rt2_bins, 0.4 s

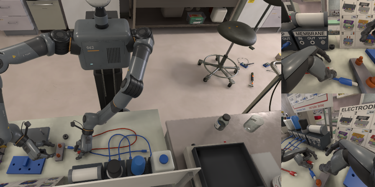R 490 -324 953, -18 65 -74, 97 25 -1, 19, tips 26 20 124, 26 72 125, 6 40 65, -13 38 59. L 485 -206 862, 15 -55 -82, -96 -28 1, 18, tips 25 -21 124, 26 -72 125, 6 -40 65, -13 -38 59. Base. Camera 918 36 1937, -61 14 -78, 15 99 6

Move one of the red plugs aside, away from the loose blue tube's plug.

0 128 128 128 128 128 128 204 128 128 128 128 128 128 128 128 128 128 128 128 122 141 130 128 128 128 201 132 130 128 128 128 128 128 128 128 128 128 128 128 128 128
